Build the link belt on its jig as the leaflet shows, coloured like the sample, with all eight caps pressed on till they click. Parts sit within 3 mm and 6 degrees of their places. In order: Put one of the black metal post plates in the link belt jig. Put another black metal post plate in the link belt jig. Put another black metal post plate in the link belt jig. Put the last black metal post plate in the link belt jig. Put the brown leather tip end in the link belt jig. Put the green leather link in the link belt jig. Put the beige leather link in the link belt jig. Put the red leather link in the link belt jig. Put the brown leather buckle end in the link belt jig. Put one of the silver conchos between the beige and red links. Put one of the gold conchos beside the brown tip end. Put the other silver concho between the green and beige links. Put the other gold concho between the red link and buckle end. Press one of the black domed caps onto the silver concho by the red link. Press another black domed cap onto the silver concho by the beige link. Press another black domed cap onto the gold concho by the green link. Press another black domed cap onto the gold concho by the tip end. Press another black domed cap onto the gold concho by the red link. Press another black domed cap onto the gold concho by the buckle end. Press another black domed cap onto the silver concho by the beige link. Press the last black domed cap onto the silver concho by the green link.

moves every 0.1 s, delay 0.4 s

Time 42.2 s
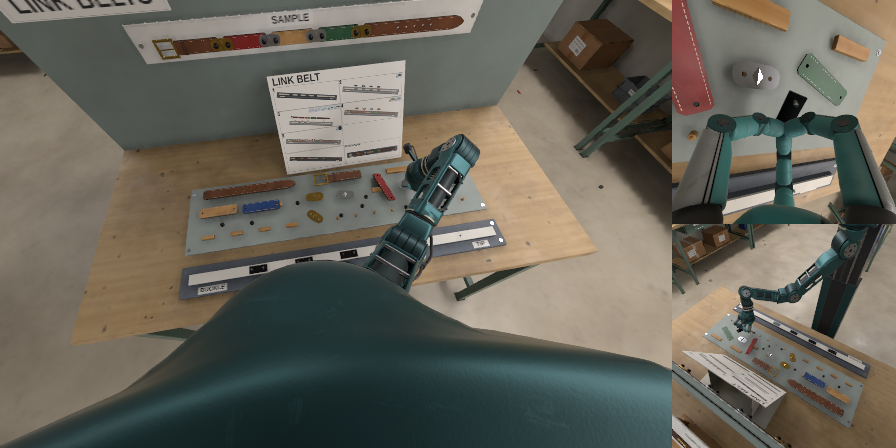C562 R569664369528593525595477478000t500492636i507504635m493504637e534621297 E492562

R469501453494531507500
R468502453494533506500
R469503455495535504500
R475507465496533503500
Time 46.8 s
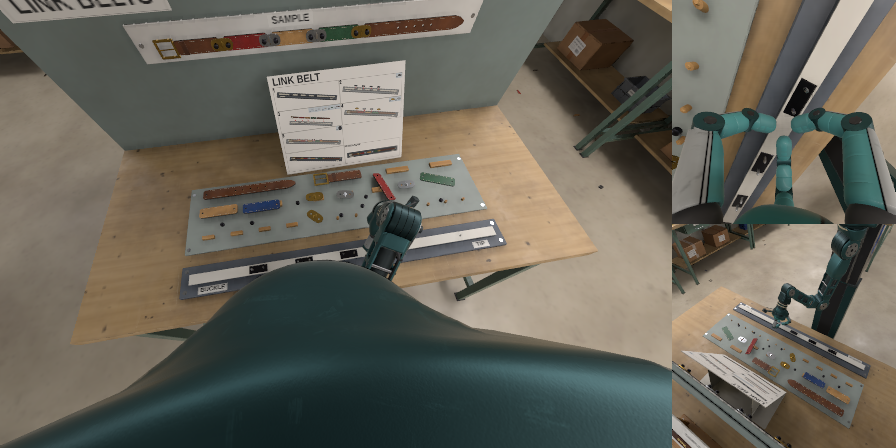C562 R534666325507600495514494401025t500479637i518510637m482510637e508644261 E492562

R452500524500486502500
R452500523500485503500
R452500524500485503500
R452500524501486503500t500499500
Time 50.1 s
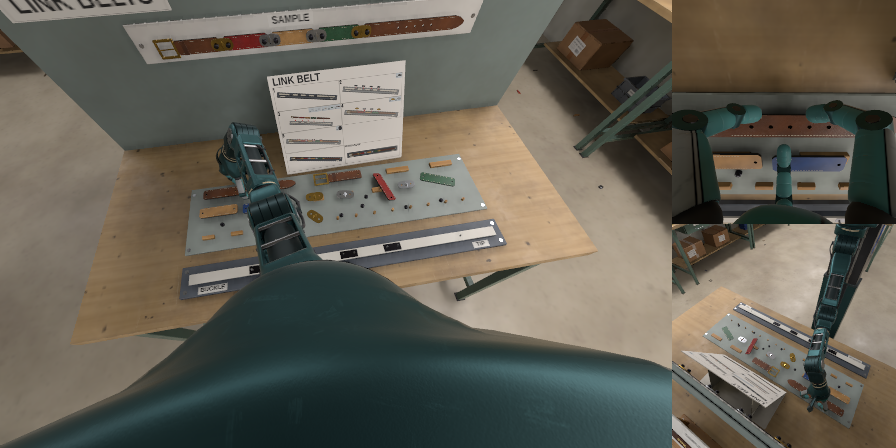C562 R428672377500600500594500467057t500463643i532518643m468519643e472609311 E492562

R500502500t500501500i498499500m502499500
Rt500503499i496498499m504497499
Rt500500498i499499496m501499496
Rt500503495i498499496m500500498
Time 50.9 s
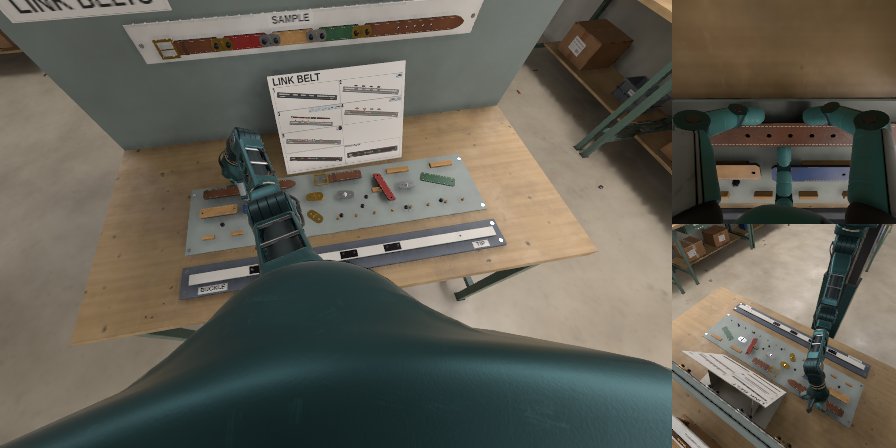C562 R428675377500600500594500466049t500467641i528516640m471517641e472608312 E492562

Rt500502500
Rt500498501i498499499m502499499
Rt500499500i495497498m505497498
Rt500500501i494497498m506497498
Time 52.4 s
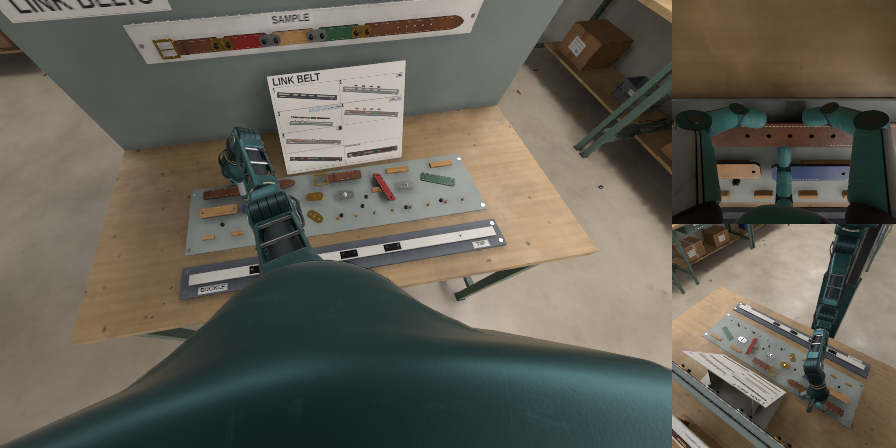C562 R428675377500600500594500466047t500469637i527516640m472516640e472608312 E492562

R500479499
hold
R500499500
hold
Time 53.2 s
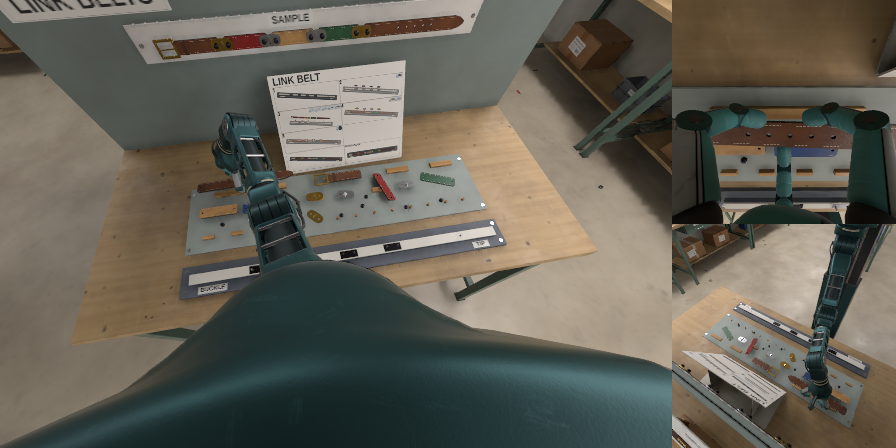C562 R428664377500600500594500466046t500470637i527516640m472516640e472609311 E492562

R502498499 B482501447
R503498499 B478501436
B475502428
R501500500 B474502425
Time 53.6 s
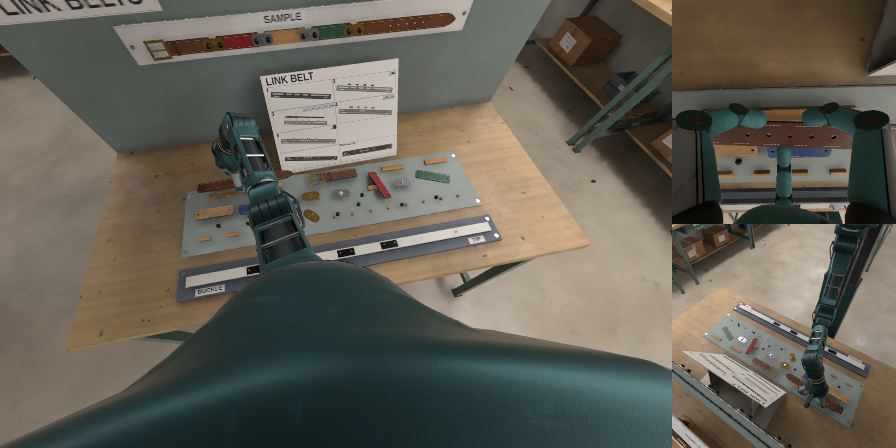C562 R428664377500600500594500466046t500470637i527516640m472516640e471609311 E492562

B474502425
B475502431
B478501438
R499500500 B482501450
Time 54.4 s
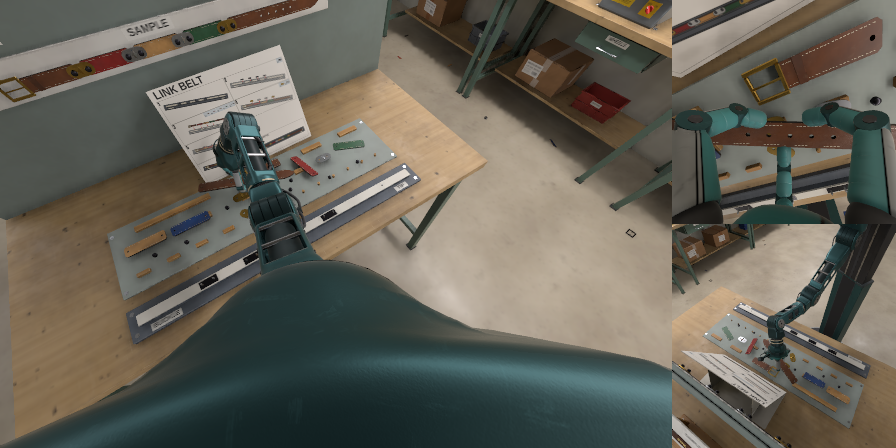C562 R428664378500600500594500466046t500470637i527516640m472516640e470609312 E492562

hold
R499500500
hold
hold
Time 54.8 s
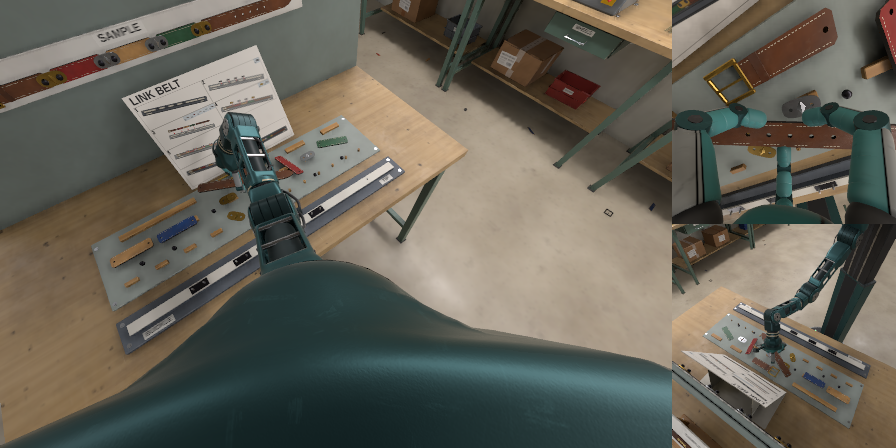C562 R428664377500600500594500466046t500470637i527516640m472516640e472609312 E492562

hold
hold
E507500
E529500
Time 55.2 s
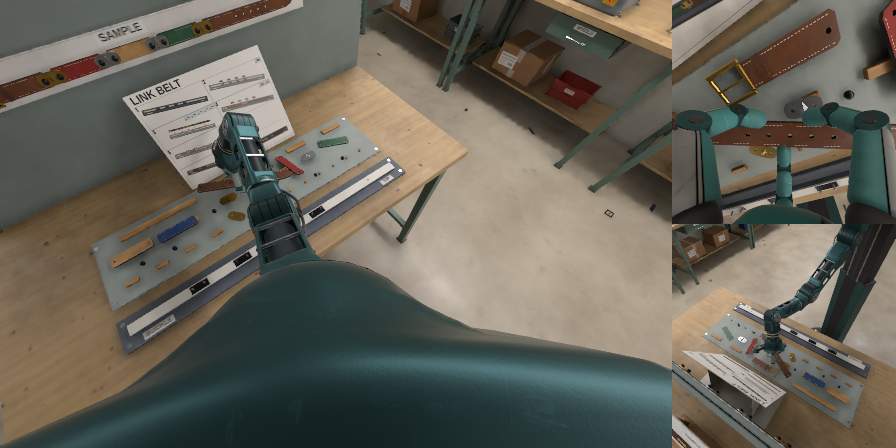C562 R428664377500600500594500466046t500470637i527516640m472516640e472609311 E492562

E560500
E587500
E597500
E583500
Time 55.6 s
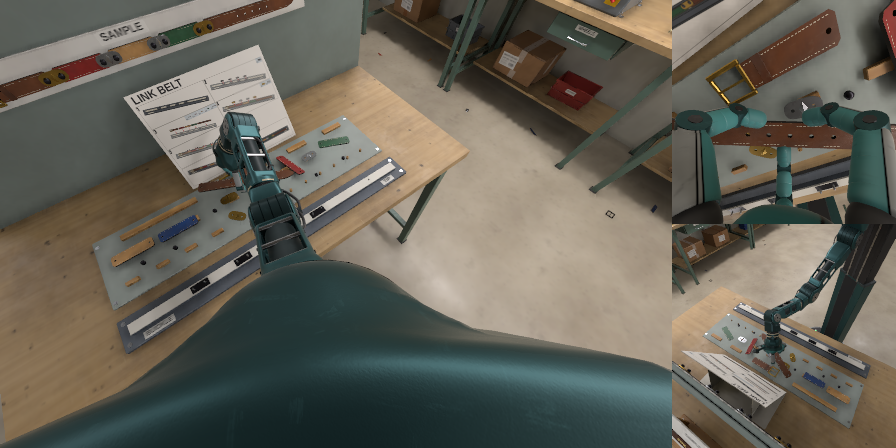C562 R430664378500600500594500465046t500470637i527516640m472516640e473609311 E492562

E553500
hold
hold
hold
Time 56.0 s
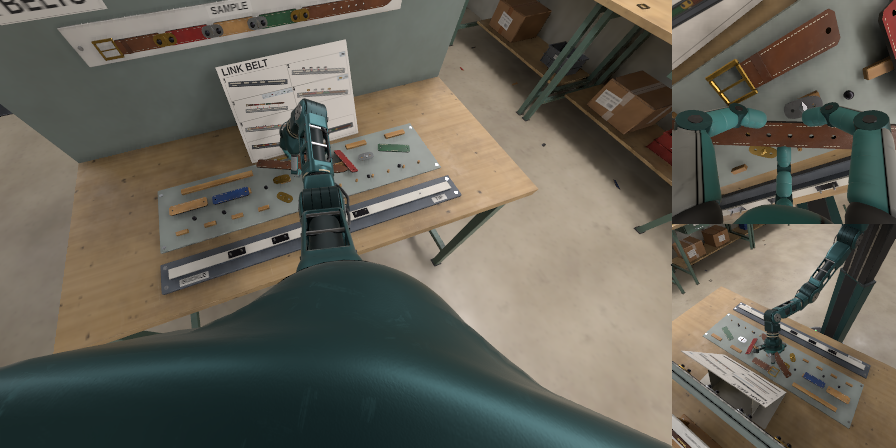C562 R480664394500600500577500437046t500470637i527516640m472516640e499609317 E511562

hold
hold
hold
R509500495500498500500
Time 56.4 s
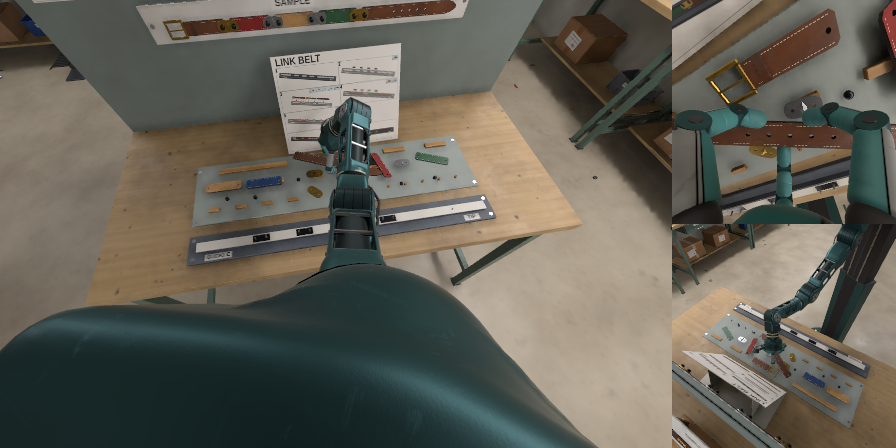C562 R501664396500600500568500427046t500470637i527516640m472516640e510609317 E519562

R520500489500497500500
R531500483500495500500
R538499480500494500500
R543499477500493500500
R545500476500492500500
R546500475500492500500
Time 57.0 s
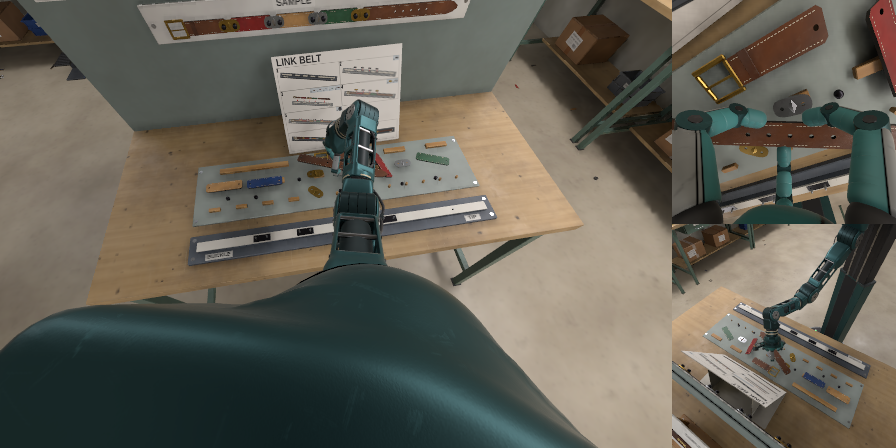C562 R507664393500600500570500429046t500470637i527516640m472516640e513611315 E519562

R546500476500492500500
R546500475500492500500
R546500475499493500500
R546500475499493500500
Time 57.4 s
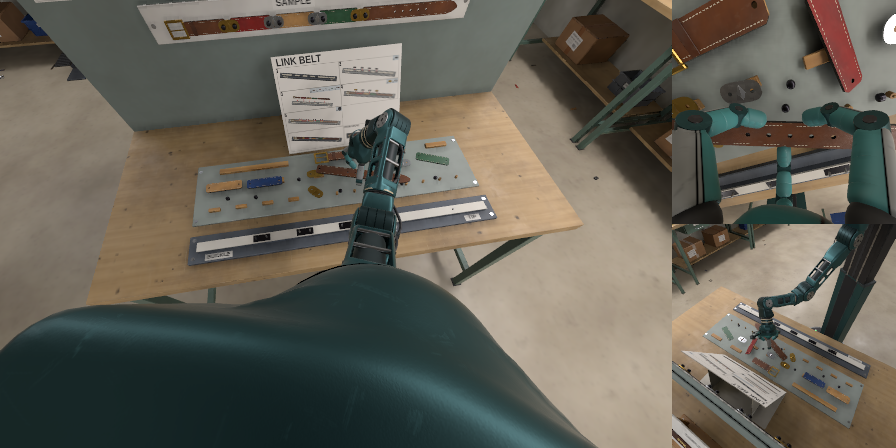C562 R524664384500600501577501437046t500470637i527516640m472516640e521617310 E519562

R546500476500492500500
R546500476500492500500
R546499476500492500500
R546500476500493499500
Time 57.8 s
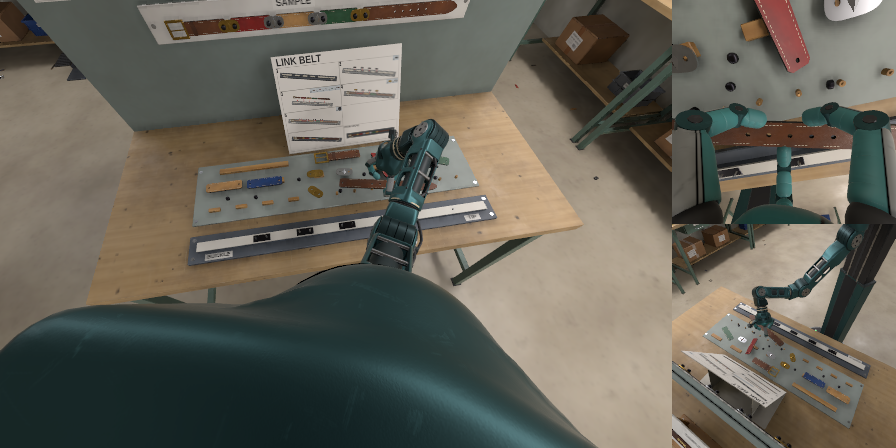C562 R543664374500600501584501445046t500470637i527516640m472516640e531619305 E519562

R544502476500493499500
R538506479500494500500
R529509484499495500500
R519509490499497499500
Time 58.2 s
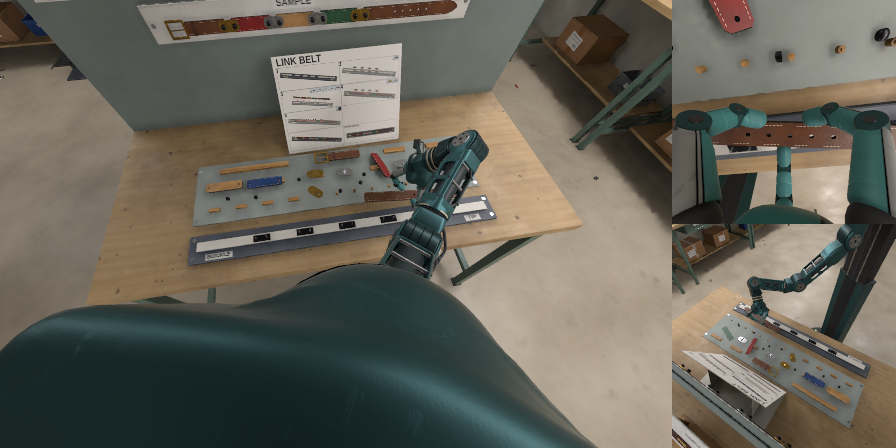C562 R562664364499600502590501456046t500470637i527516640m472516640e541617301 E519562

R510506495500498499500
R504503498
R502501499
hold
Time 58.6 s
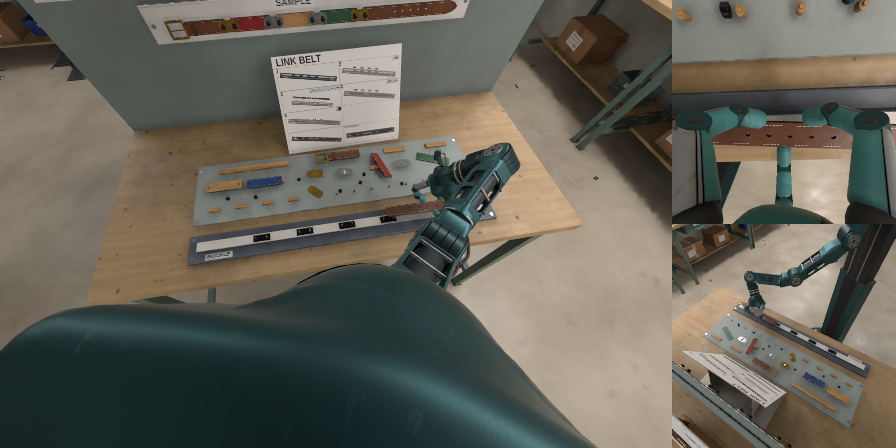C562 R577667357499600502593501463046t500470637i527516640m472516640e550613299 E519562

hold
hold
hold
hold
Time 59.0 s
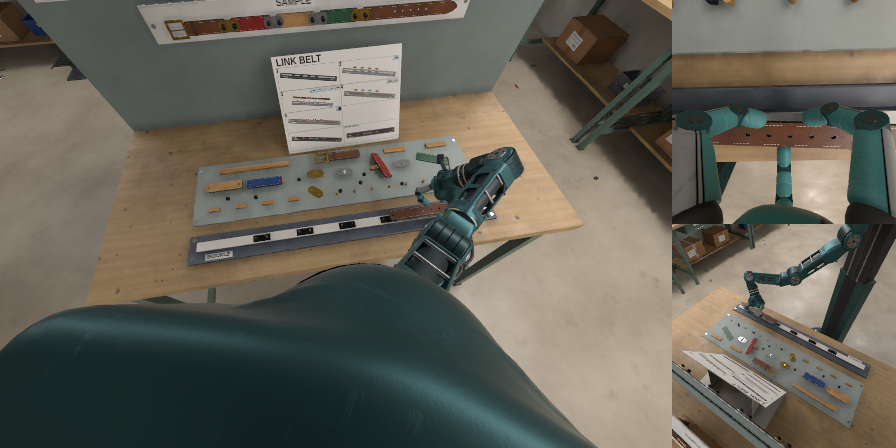C562 R579668356500600502593501464046t500470637i527516640m472516640e552612298 E519562

R501502500501499502500
R502504501501498504500
R502504501501498504500
R501503501501499503500
R500504500
R500504500
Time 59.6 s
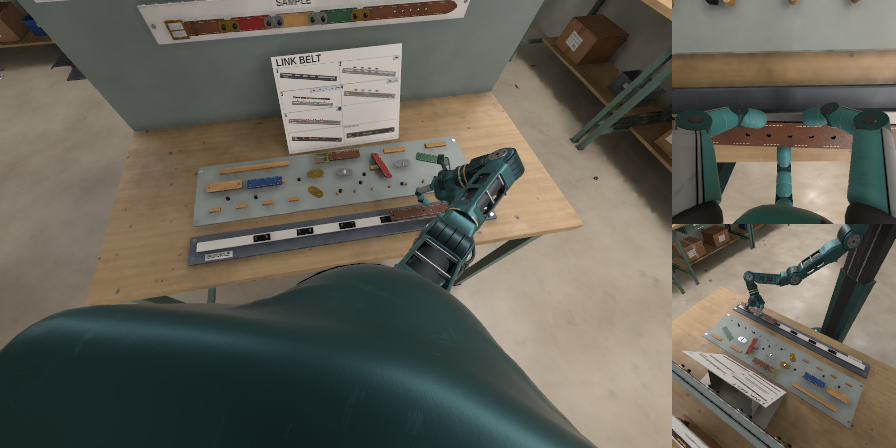C562 R579668356498600503594503465046t500470637i527516640m472516640e552611298 E519562

R500504500
R500503500
R500504500
R500505500
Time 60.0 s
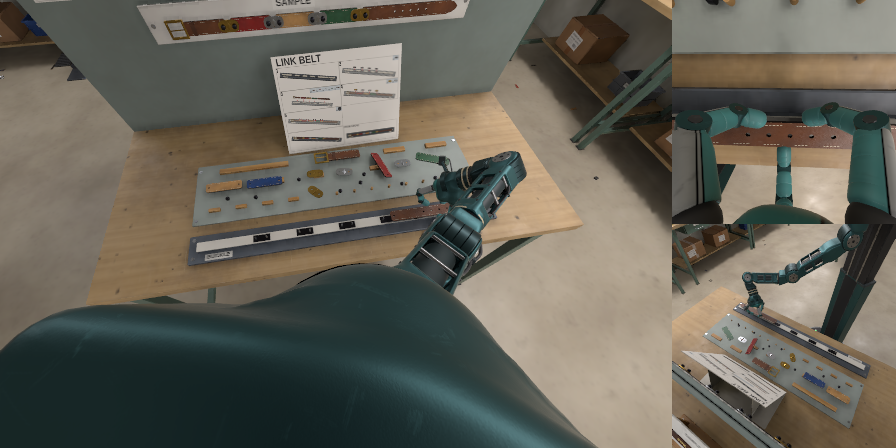C562 R579670356495600504594506466046t500470637i527516640m472516640e554608299 E519562

R500504500
hold
hold
hold
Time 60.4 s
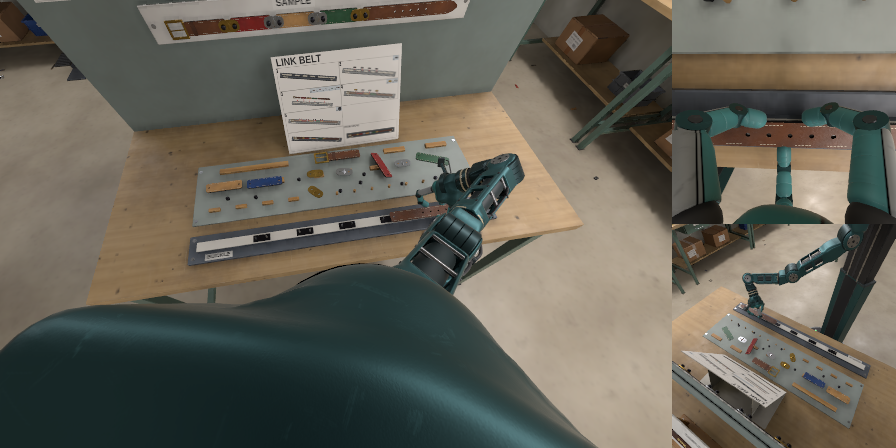C562 R579672356495600504594506466046t500470637i527516640m472516640e555608299 E519562

R500501500
hold
R500501500t500500501i499500500m502499500
R500500500t500497502i502501501m499501501
R500497500t500494504i504502502m497502501
R500493499i504502502
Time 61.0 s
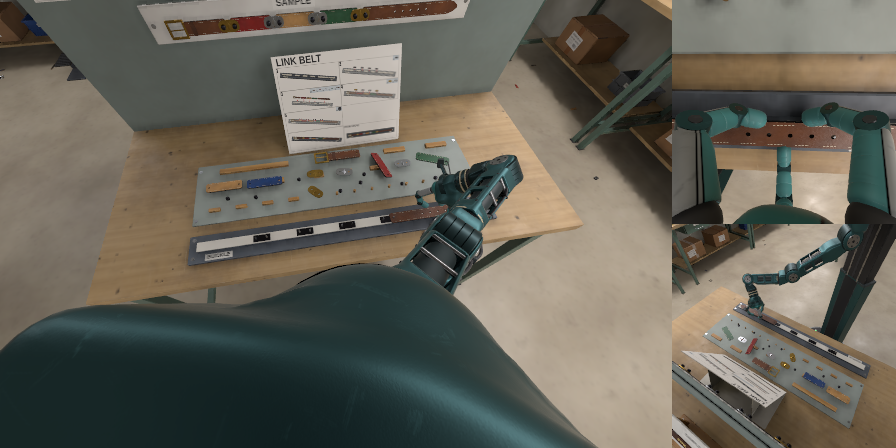C562 R579673356495600504594506466046t500470637i527516640m472516640e555608300 E519562

R500491499t500497502i504502501m498501501
R500490500i502501501
R500488500i501500500
R500486500
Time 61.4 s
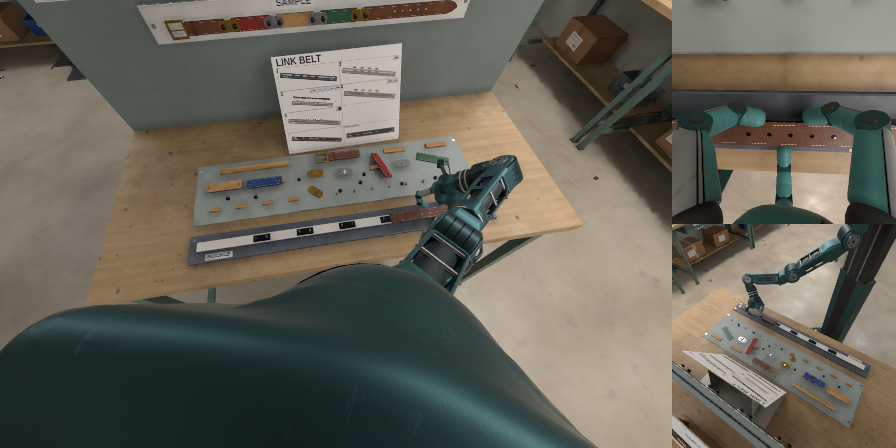C562 R579673356495600504594506466050t500467639i529517641m470517641e555608300 E519562

R500490500
hold
hold
hold
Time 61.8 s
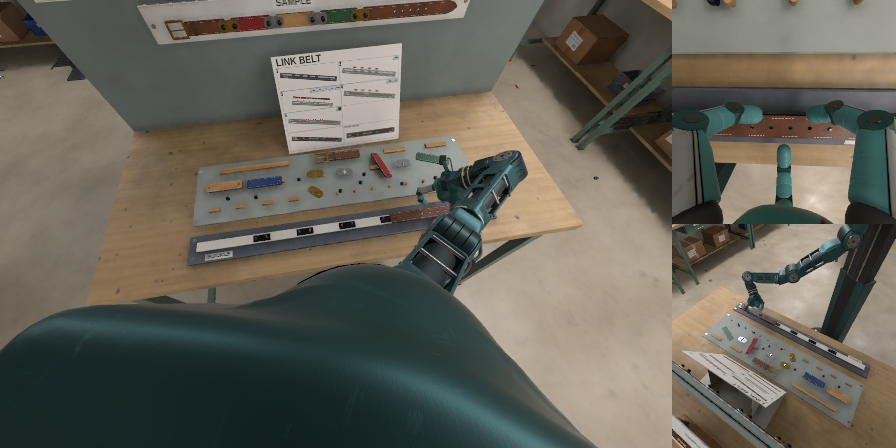C562 R579668356495600504594506466056t500464642i532518642m468518642e554608299 E519562

B504500500
B516500500
B532500501
B546500502
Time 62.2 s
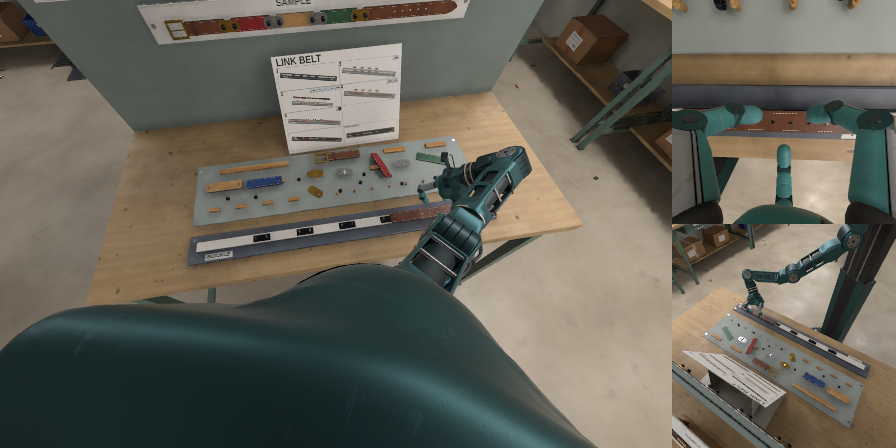C562 R579666356495600504594506466056t500464641i532518642m468518642e554608299 E519562

B554500503
B556500502
B552500502
B541500501
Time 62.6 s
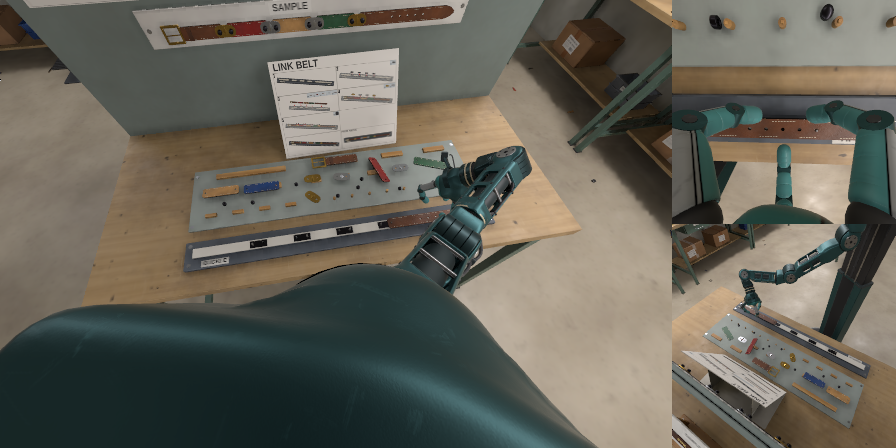C562 R580665357495600504594506466056t500464641i532518642m468518642e554609299 E519562

R498498497501500500500 B526500501
hold
hold
R499497496
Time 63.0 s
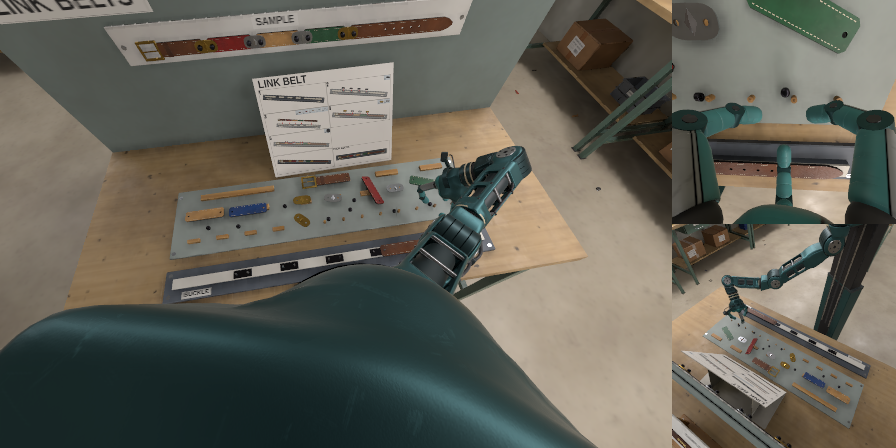C562 R579666355495600503594506466056t500464641i532518642m468518642e553608296 E519562

hold
R501501501
hold
hold
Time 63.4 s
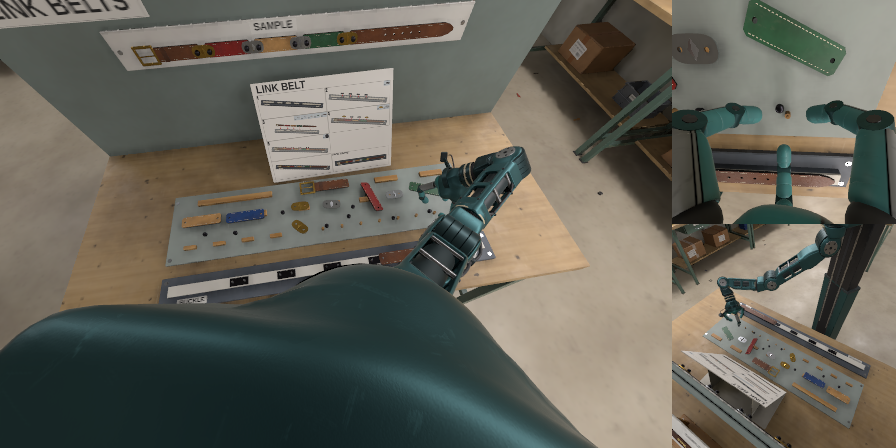C562 R579666356495600504594506466056t500464641i532518642m468518642e554609299 E519562

hold
hold
hold
R500500505499510500500
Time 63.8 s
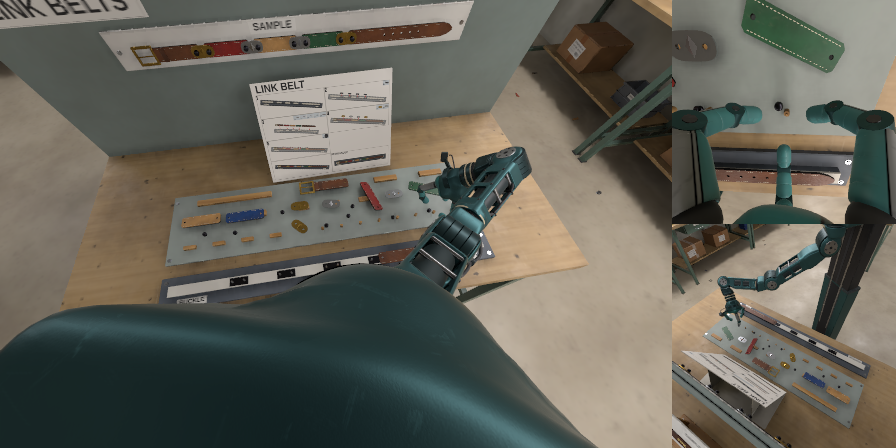C562 R579666356495600504594506466056t500464641i532518642m468518642e554609298 E519562

R501501510499520501500
R501500515498531501500
R501500518497539500500
R500499521497544499500
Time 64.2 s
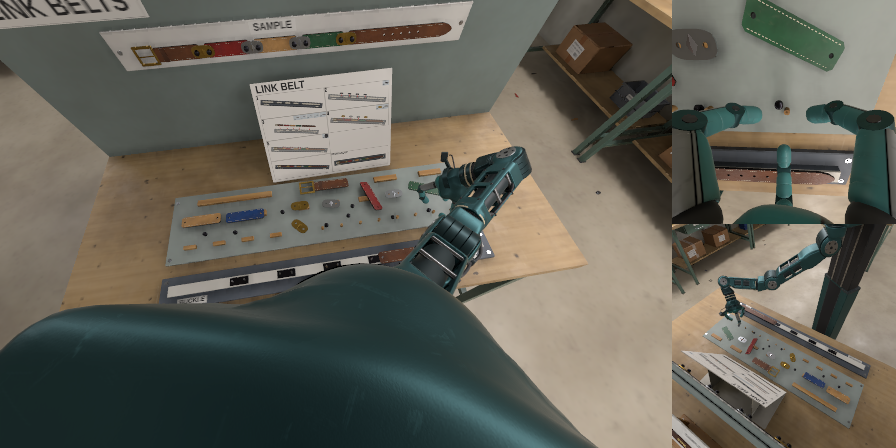C562 R580666356495600504594506465056t500464641i532518642m468518642e554609299 E519562

R500501522497547498500
R501502523497548498500
R501504523498547498500
R501507520499541498500
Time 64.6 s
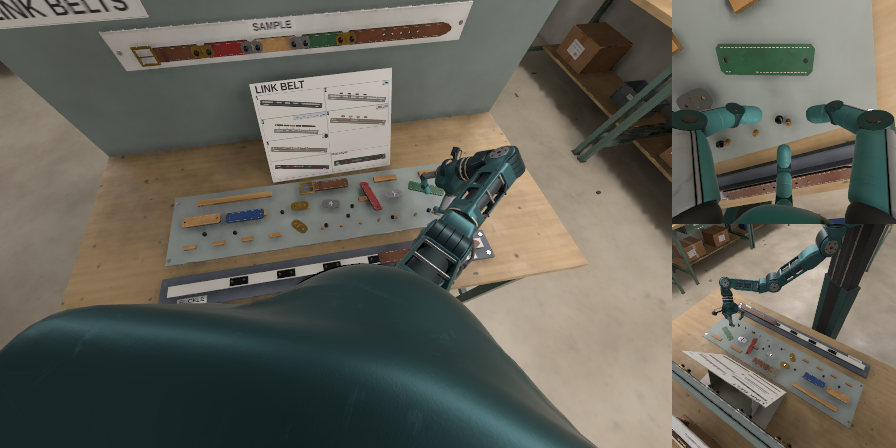C562 R580666362496600502567505426056t500464641i532518642m468518642e552612298 E519562

R501509516500533498500
R501508510500523498500
R501505506500514498500
R500503503500506499500
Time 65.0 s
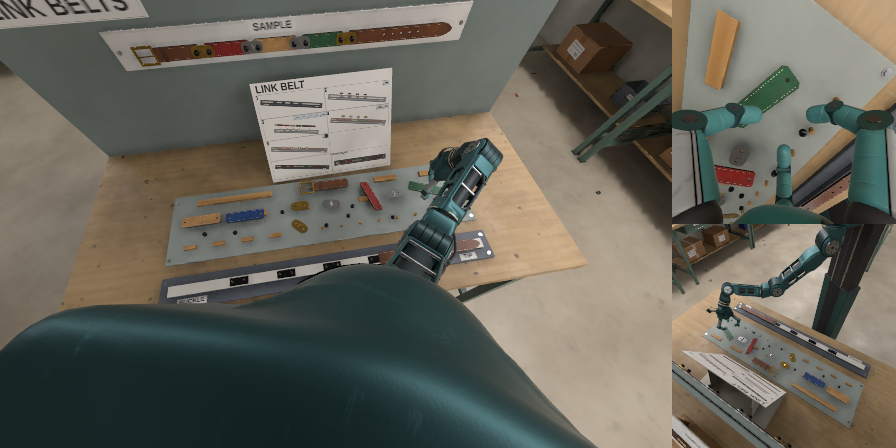C562 R580667372498600500507500400056t500464641i532518642m468518642e545615300 E519562

R500502501
hold
R500500499500500500500
hold
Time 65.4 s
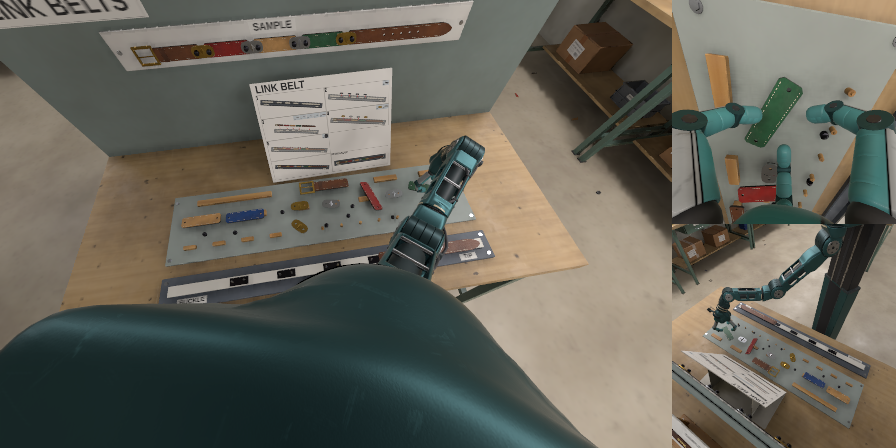C562 R581670375500600500478500402056t500464641i532518642m468518642e542615302 E519562

R500500500
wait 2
R498504501
R497507502500501500500
R496508503
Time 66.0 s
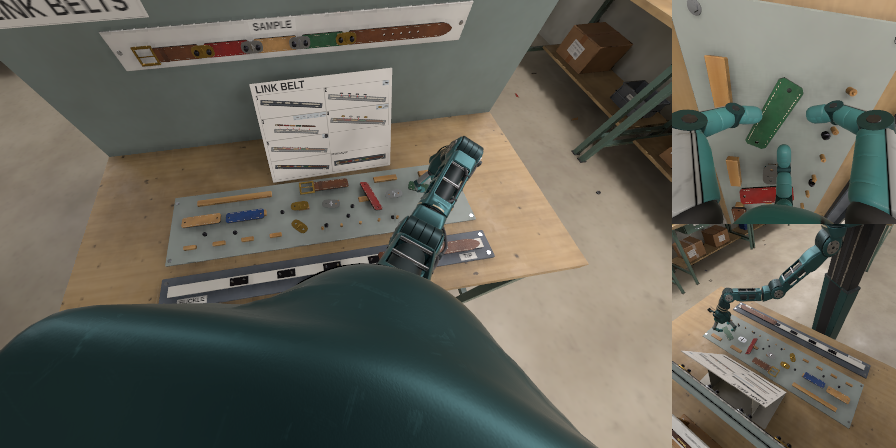C562 R580670376500600500477500403056t500464641i532518642m468518642e542615302 E519562

R498508502
R499511501
R500514500
R500512500
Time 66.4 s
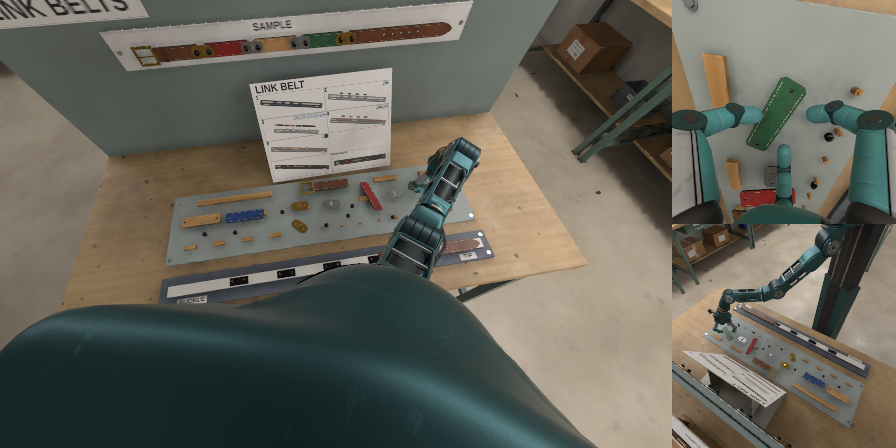C562 R580672376500600500477500403056t500464641i532518642m468518642e541615303 E519562

R500508500
Rt500502498i497498496m503498496
R499508499499500500500t500505495i495497495m505497495
hold
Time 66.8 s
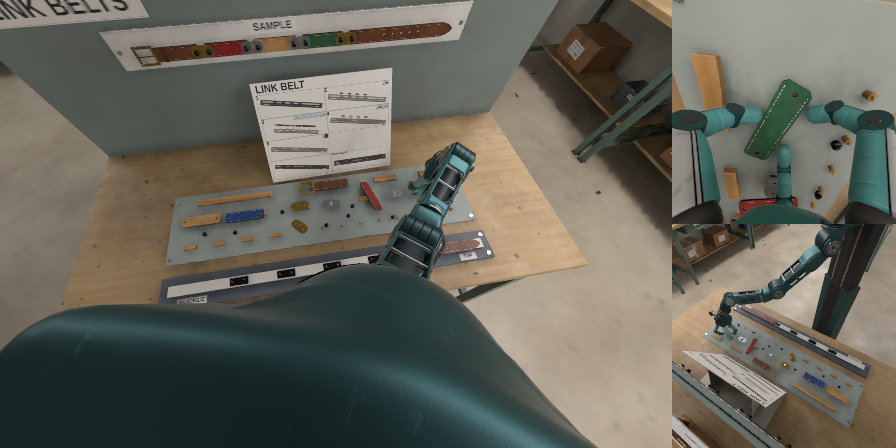C562 R579676377500600500476500403056t500464641i531518641m468518642e541615303 E519562

Rt500503498i496498498m504498498
R499503498t500500501i499499500m501499500
Rt500499504i497498499m503498499
Rt500501503i496498498m504498498
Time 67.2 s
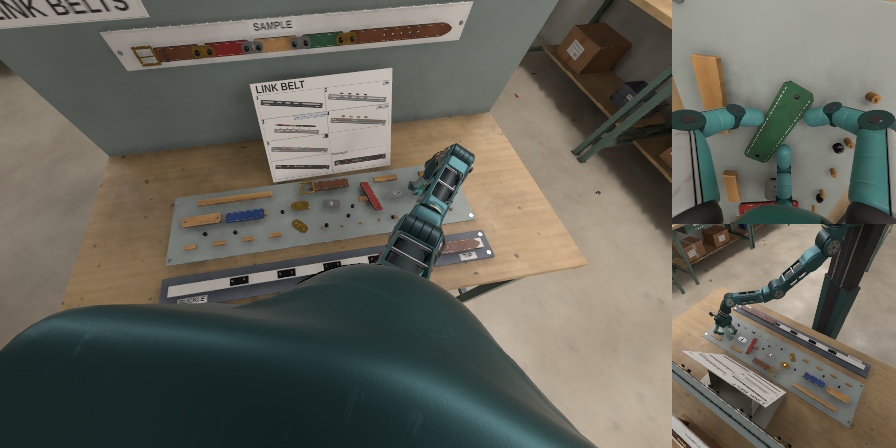C562 R579677377500600501476501403048t500468637i528516637m472516637e541615303 E519562

hold
Rt500503498i495497498m505497498
hold
Ri496498499m504498499
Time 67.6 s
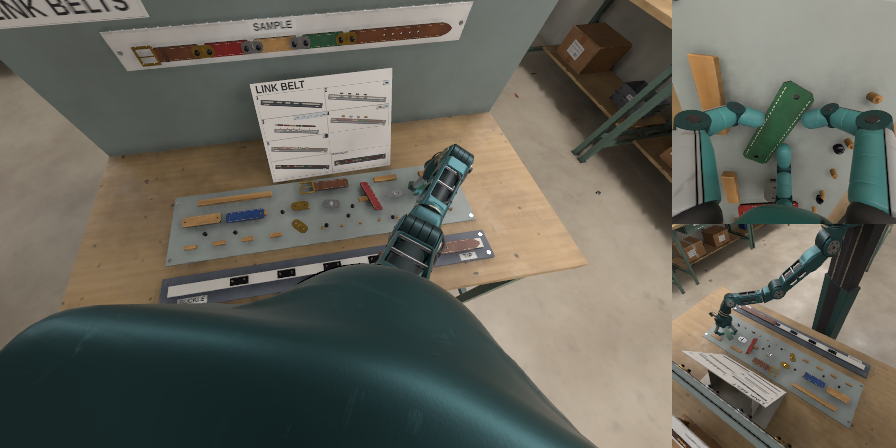C562 R580677377500600501476501403045t500467638i526515636m474515636e541615304 E519562

hold
hold
hold
R500500500
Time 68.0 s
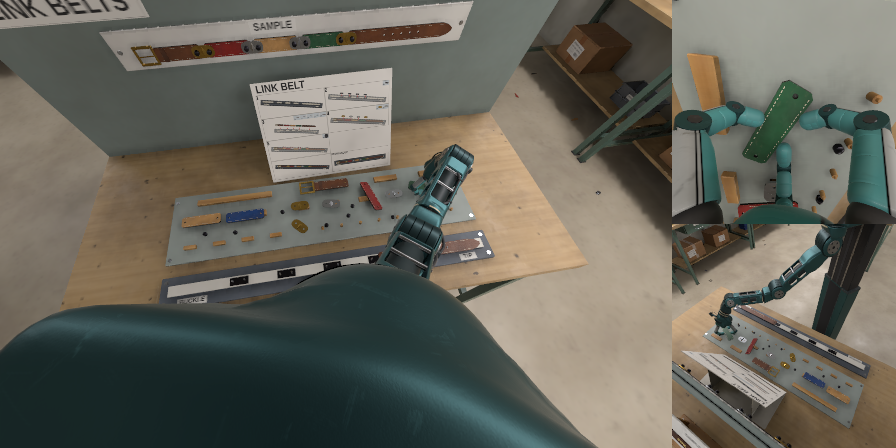C562 R579677377500600501476501403043t500467637i524514636m476514635e541615303 E519562

R500496500
R500492500
R500487500t500505498i499498499m501498499
R500476499i499498499m501498499
R500467500i500498500m501498500
R500475500i500498500m500498500
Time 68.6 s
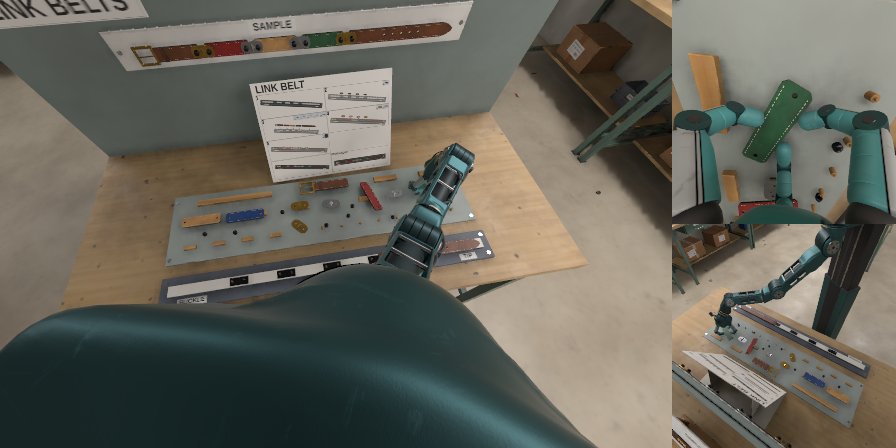C562 R579676377500600500476500403041t500467637i523513636m477513636e541615303 E519562

Ri500498500m500498500
Ri500498499m500498499
Ri500498499m500497499
Ri500498499m500497499 B499500500
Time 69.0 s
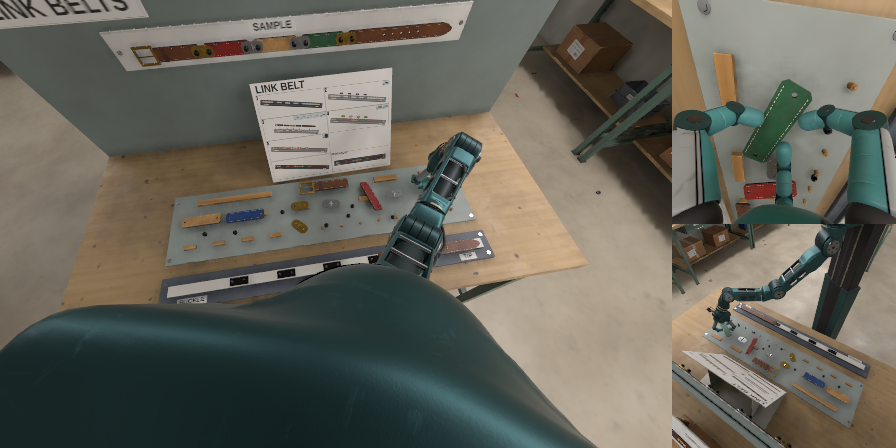C562 R579666377500600500476500403041t500467637i523513636m477513636e541615303 E519562

Ri500498500m500497500 B491500500
Ri500498500m500497500 B479500500
Ri500498500m500497500 B471500499
Ri500498500m500497499 B475500499
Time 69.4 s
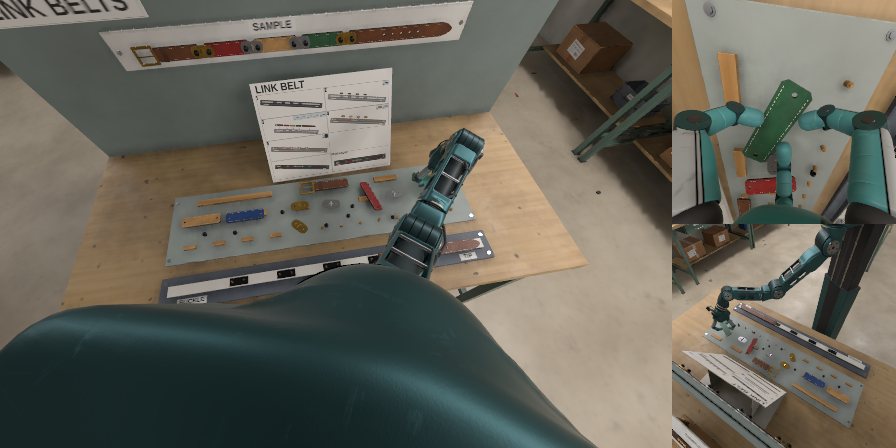C562 R579666376500600500476500403041t500467637i523513635m477513636e541615303 E519562

Ri501498500m500497499
Ri501498500m500497499
Ri501498500m500497499
Rt500504499i497498498m503499498
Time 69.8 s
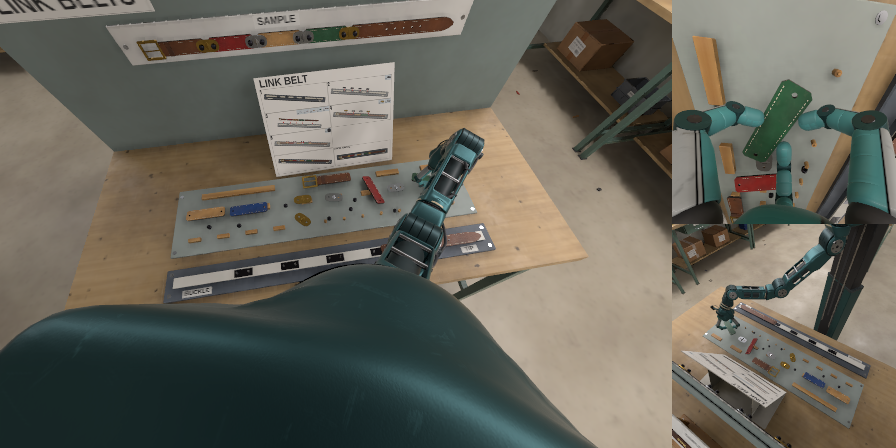C562 R579666376500600500476500403041t500467637i523513636m477513636e541614305 E519562

R499499499
hold
hold
hold
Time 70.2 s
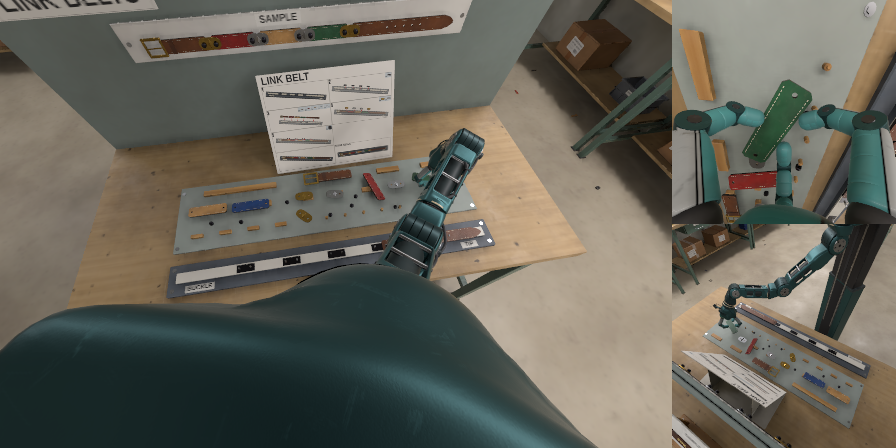C562 R579666376500600499476499403041t500467637i523513636m477513636e540615302 E519562

hold
hold
R492499493500498500500
R482498485500497500500
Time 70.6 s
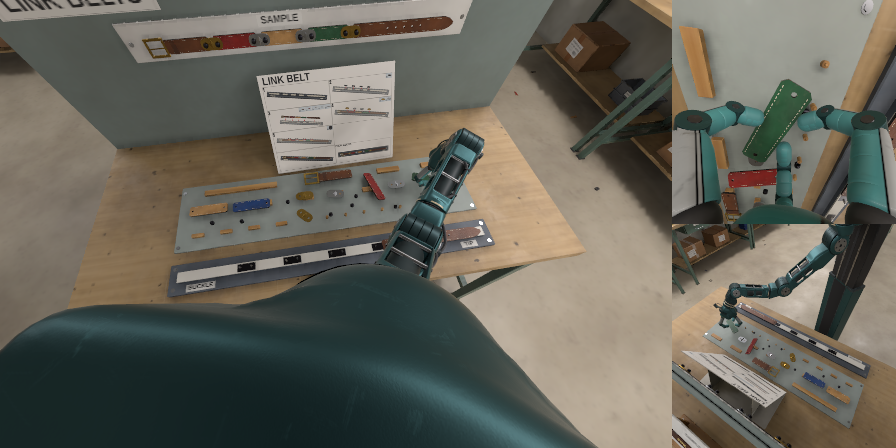C562 R579665377500600500476500403040t500466638i522513635m478513635e541615304 E519562

R472500477500495500500
R466501473501494500500
R462501470501492500500
R460500468500492500500
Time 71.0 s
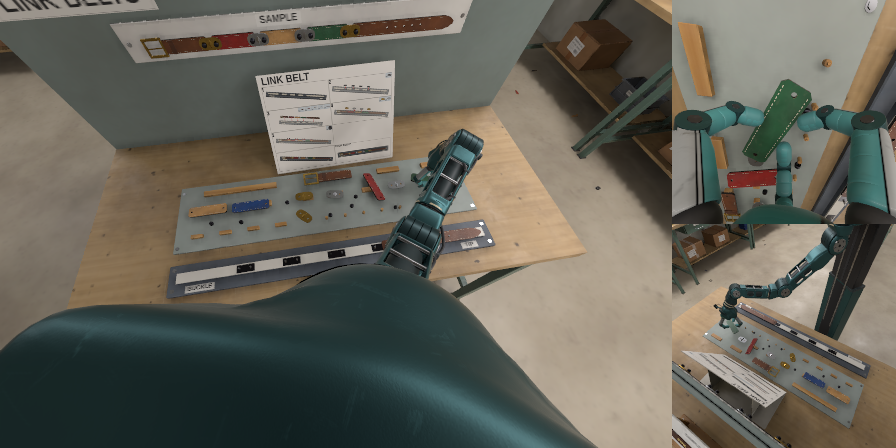C562 R577665375500600500478500402040t500466638i522513635m478513635e540616302 E519562

R459500467500492501500
R459501466500492501500
R459501467500492501500
R459500468500492500500
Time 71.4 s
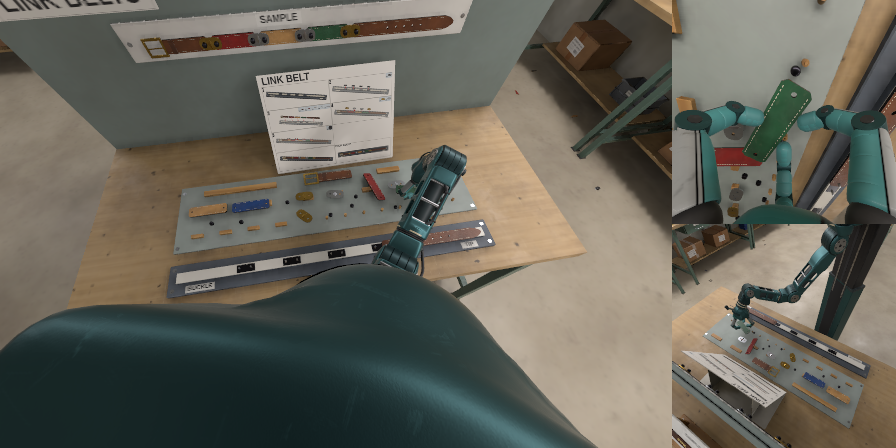C562 R563665364501600502487502401040t500466638i522513635m478513635e532628292 E519562

R459500468501492500500
R459501467501492500500
R459501467500492501500
R460502468500492501500
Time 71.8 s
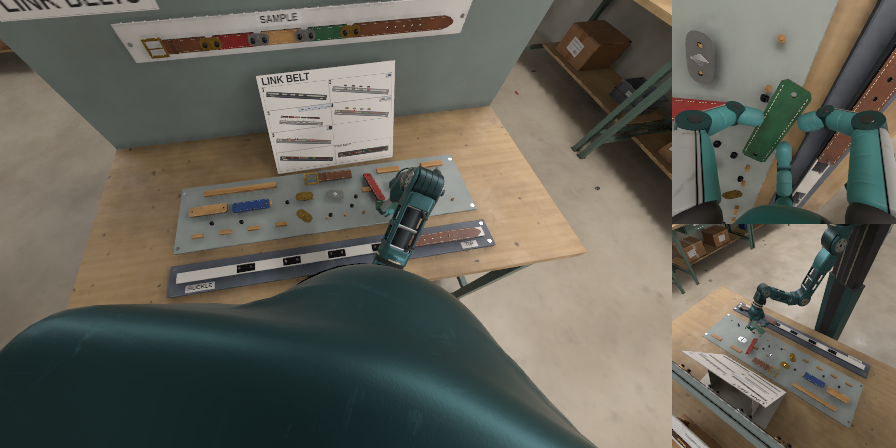C562 R547665350500600503498503400040t500466638i522513635m478513635e522637279 E519562

R466505473500493500500
R473508478500495500500
R482507486499497501500
R490505492499498501500
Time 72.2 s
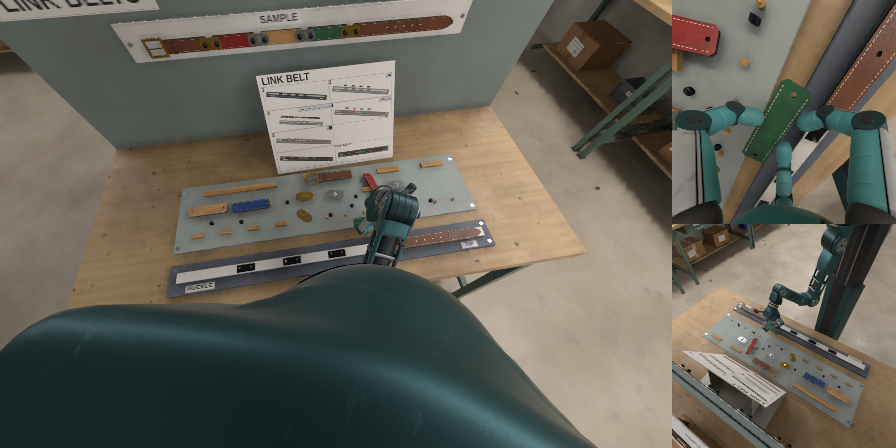C562 R530665336500600505510505401040t500466638i522513635m478513635e514643265 E519562

R496503497
hold
hold
hold
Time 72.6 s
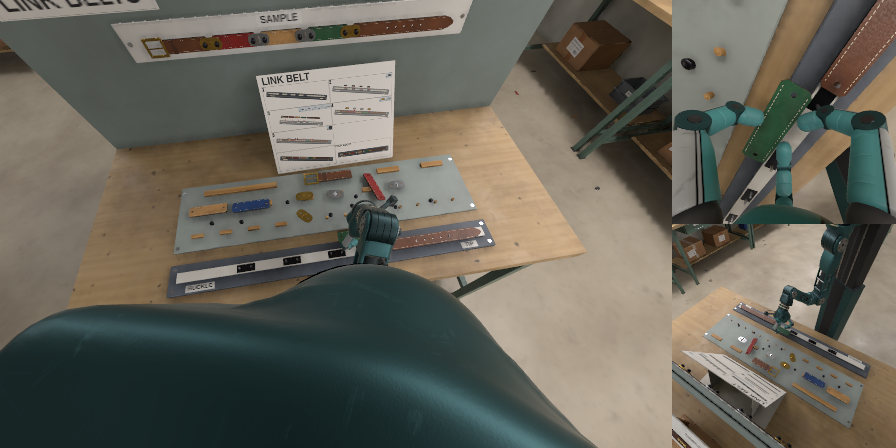C562 R520668328500600505516504401040t500466638i522513635m478513635e509645254 E519562

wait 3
R500500498
R500500496501500500500
R501500493
R501500491502499500500
R502500488502499501500
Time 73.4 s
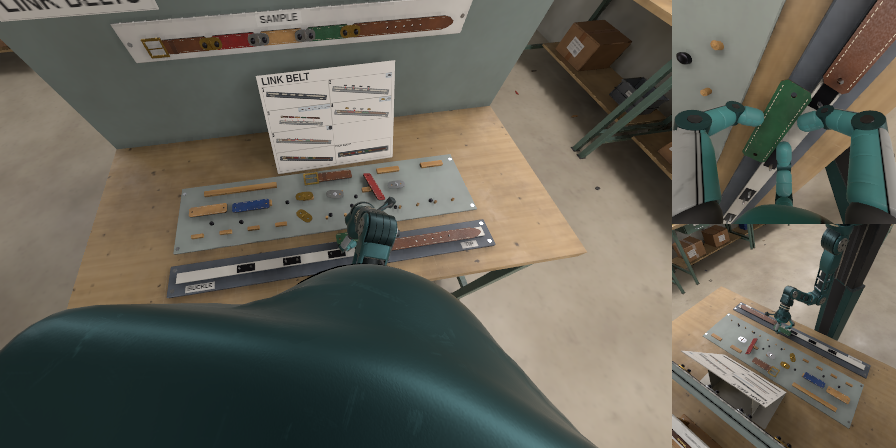C562 R519669328500600504517504401040t500466638i522513635m478513635e508645252 E519562

R502501487502500501500
R502501488
R502501490502500500500
R502501492
